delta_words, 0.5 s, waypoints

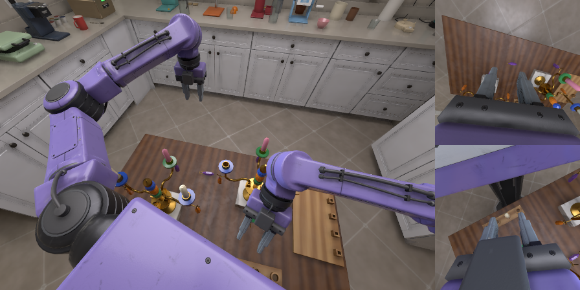R 85 478 52, -32 79 -52, -85 0 53, 44. L -88 402 516, 0 100 0, 99 0 -17, 42. Base. Head 29 54. Camera 809, 0 81 58, 100 0 0

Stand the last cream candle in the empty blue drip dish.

R left 14 down 177 near 66 tipaway 2 cw 25 tipright 1 L right 0 B500500500 E499500
